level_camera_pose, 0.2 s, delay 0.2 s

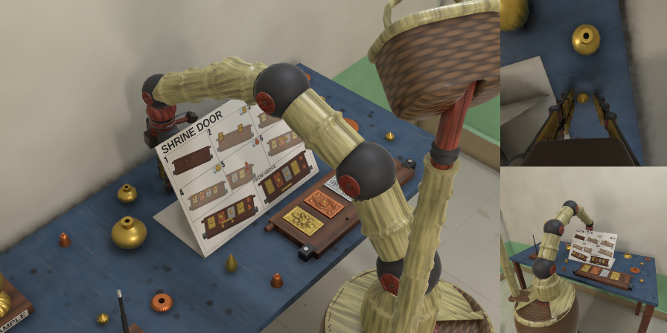R -207 1396 1439, 0 100 -2, -55 2 84, 40. Base. Camera 1422, 0 69 73, 100 -1 0
R448849610500600498445502584040 B500500500

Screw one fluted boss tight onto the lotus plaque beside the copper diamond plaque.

R449850610500600498445501584014
